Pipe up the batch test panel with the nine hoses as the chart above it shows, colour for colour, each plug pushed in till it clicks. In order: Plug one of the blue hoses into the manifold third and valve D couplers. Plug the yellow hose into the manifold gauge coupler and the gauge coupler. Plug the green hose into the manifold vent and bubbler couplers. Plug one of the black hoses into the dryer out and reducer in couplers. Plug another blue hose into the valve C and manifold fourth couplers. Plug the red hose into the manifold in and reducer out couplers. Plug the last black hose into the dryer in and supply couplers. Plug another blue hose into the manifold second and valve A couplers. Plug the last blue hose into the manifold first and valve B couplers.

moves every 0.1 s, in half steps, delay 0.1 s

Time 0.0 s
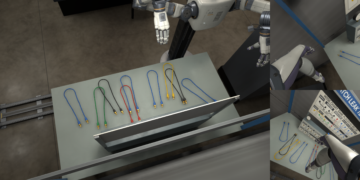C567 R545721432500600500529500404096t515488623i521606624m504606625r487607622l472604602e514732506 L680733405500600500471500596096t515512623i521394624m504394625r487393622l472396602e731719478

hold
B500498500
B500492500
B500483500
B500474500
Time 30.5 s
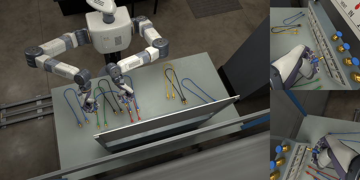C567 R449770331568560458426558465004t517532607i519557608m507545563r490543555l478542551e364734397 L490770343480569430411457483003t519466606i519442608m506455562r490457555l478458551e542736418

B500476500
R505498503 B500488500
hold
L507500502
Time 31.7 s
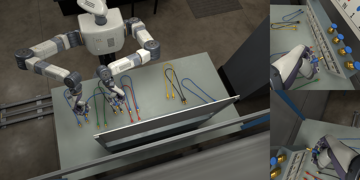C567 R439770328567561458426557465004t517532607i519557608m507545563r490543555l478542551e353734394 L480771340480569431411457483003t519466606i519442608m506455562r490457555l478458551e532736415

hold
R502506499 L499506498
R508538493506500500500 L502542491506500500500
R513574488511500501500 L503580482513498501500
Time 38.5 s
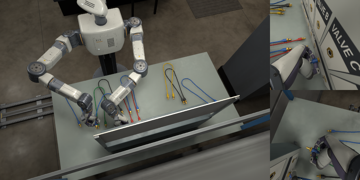C567 R447814322566570472425562478003t520533606i520557609m507545563r490543555l478542551e365749382 L486825315488576436411463473009t517471606i518436607m507457571r490459562l478460556e517774404

L499502498t500501500i500499500m500499503
Li500501500m500500503r500500504
Lt500499500l500500501
R504496501501500504500 L501500504
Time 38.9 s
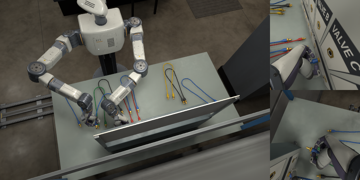C567 R447814322566570472425562478003t520533606i520557609m507545563r490543555l478542551e365749382 L486824315488576436411463473015t517474607i517432608m507457573r490459566l478460558e517774404

R530476502506498513500 L503482530r500500501l500500501
R556452505509494524500 L508460558499500504500l501501501
R571438509509492531500t500509495i501486491 L525452559498502515500r500500499l501501501
R572438511509494531500t500508496i501487492 L541456547498504528500
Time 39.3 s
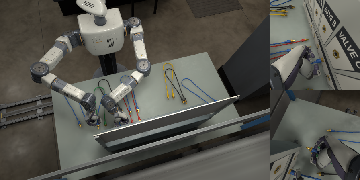C567 R450811322562575474421558478003t520533606i520557609m507545563r490543555l478542551e374745380 L485822319487576436411463473014t517474607i517432608m507457575r490460568l478460559e524771406

R567446501508496529500 L547460534495506533500
R559458489507496525500 L548462530495506535500
R540482478504496515500i503488492 L548464528495506535500
R521502471 L546462528497506532500
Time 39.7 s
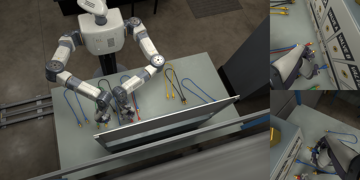C567 R466798323543589483411539478003t520533607i518557608m507545563r490543555l478542551e397739378 L495811330469569434421443478014t517474607i517432608m507457575r490460567l479461559e545770413

R504508478 L546462528497504532500
L546464528495504533500
L546466530495506533500
R502498501 L546464528497506532500
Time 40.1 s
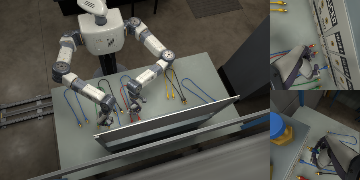C567 R468799318541590484410537477003t520533607i518557608m507545563r490543555l478542551e403740378 L504803336451557434437425482014t517474607i517432608m507457575r490460567l479461559e562772425

L543468525496504528500
L532476518496504524500
L517488510
L505496503
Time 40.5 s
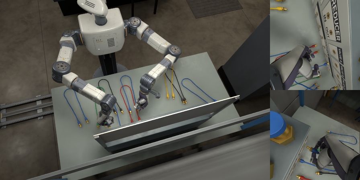C567 R468798319541590484410537477003t520533607i518557608m507545563r490543555l478542551e403740378 L512796341438543434453413487014t517474607i517432608m507457575r490460567l479461559e572775436

L500500500500500500500
hold
R500500500
hold
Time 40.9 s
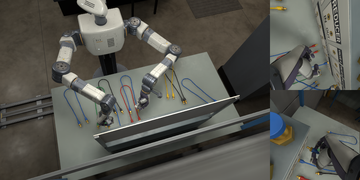C567 R468798319541590484410537477003t520533607i518557608m507545563r490543555l478542551e403740378 L513795342437542434455412487014t517474607i517432608m507457575r490460567l479461559e573775436

hold
hold
R499502498499500498500t499508495
R503502495495498497500
R504504491493498496500
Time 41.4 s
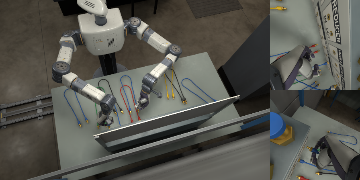C567 R468798318541590484410537477003t519533607i518557608m507545563r490543555l478542551e403740378 L513795342437542434455412487014t517474607i517432608m507457575r490460567l479461559e573775436

R504502491493498496500
R502502491
R503500489
R503500489
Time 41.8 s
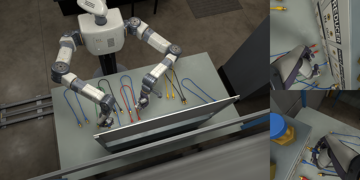C567 R469799317544588480411538474003t519533606i518557608m507545563r490543555l478542551e402741378 L513795342437542434455412487014t517474607i517432608m507457575r490460567l479461559e573775436

R503500489
R501500489
Rt500509496i503486492
Rt501511494i503484490
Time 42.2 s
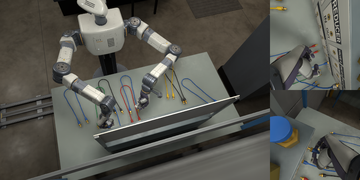C567 R469799314544588480411538474003t518533606i518557608m507545563r490543555l478542551e403742377 L513795342437542434455412487014t517474607i517432608m507457575r490460567l479461559e573775436

Rt502514493i504482488
Rt502516491i504481486
Rt503518490i505479485
R504500493489506497500t503520488i505478483
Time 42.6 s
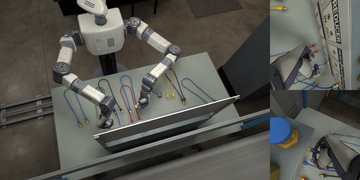C567 R469799314544588480411538474003t517533606i519557608m507545563r490543555l478542551e403742377 L513795342437542434455412487014t517474607i517432608m507457575r490460567l479461559e573775436

R507500488476512495500
R508498483468514490500
R510498478468514490500
R511494474475510493500e507490504
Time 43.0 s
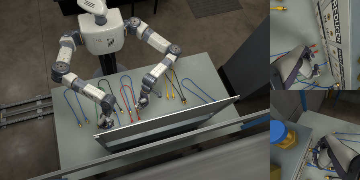C567 R470799312545582465411538475002t516534606i518557608m507545563r490543555l478542551e402741378 L513795342437542434455412487014t517474607i517432608m507457575r490460567l479461559e573775436

R514492469t505519488i505478485
R512492469
R510494476t506520488i505476484
R506494484
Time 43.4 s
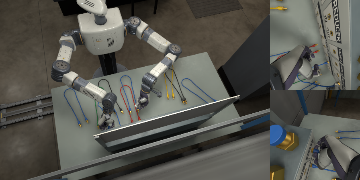C567 R471799310545577455411538475002t514535605i518558608m507545563r490543555l478542551e403740378 L512795342438542434455412487014t517474607i517432608m507457575r490460567l479461559e573775436

R504498491
R501500498
R499502504
R500502506
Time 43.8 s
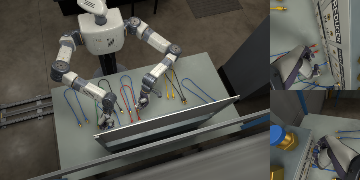C567 R471799310545577454411538475002t514535606i518558609m507545563r490543555l478542551e402739378 L513795342437542434455412487014t517474607i517432608m507457575r490460567l479461559e573775436

hold
Ri505475483
hold
Rt505521488i505476483r500500501 L501498502
Rt504517492i504481487m500499502r500499502l501499501 L495492510504500491500
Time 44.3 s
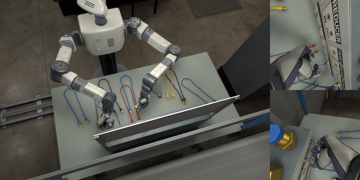C567 R470799311545577454411538475002t516534606i519558609m507545563r490543555l478542551e401739378 L513795342437542434455412487014t517474607i517432608m507457575r490460567l479461559e573775436

Rt503506497i501495494m500499507r500499504l501498505 L489486520508500477500
Rt501495500i499507498r500497507 L484482525510500468500m500500499
R499498504t501492501i499510499m500500506r500499505l501498507 L484480525511498466500
R482480526t501491502i499510500m500500502 L484480525511498466500
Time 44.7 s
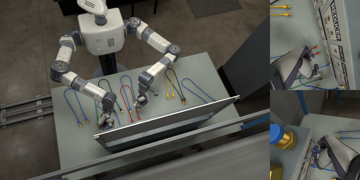C567 R471799311546577455411538474004t517533606i518560608m507544568r490542560l478540555e401739378 L511793345444553436443420483014t517474607i517432608m507457575r490460567l479461559e571770434

R462460555500498500500t500495500i499506500m500500505r500500502 L484482525511500466500
R448454573504496499500t500499499i500501500r500500502 L482482526511500468500
R444462581508494500500t500501499r500500502 L482480526510498468500e468454476
R442468581513494501500r500500502 L482482526509498466500e462438478
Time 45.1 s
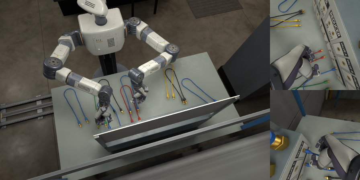C567 R464793321546577456411538473016t517525607i517569607m507544573r490541564l479539559e391733381 L509790351460570441425438477014t517474607i517432608m507457574r490460567l479461559e565762428

R444472579513492501500 L484482523511500466500e461434482
R444472579513492501500 L484482525511500468500e458432485
R447474576511492501500 L484484525511498468500e455432488
R465482552 L484484525511498466500e449434488
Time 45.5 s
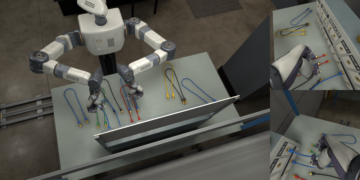C567 R452786338549580464413540472015t517526607i517568608m507544574r490541565l479539559e374728387 L506787356479582446413460473014t517474607i517432608m507457574r490460567l479461559e557748424

R485494521504498501500 L484484523510498468500e447440490
L492490515508500479500e463460494
L499498504504500491500
R504500499
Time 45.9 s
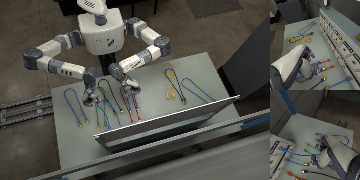C567 R447784345549581468413541471015t517526607i517568608m507544574r490541565l479539559e368727390 L504784361497587451407480470014t517474607i517432608m507457574r490460567l479461559e547736422

hold
hold
hold
L498500499
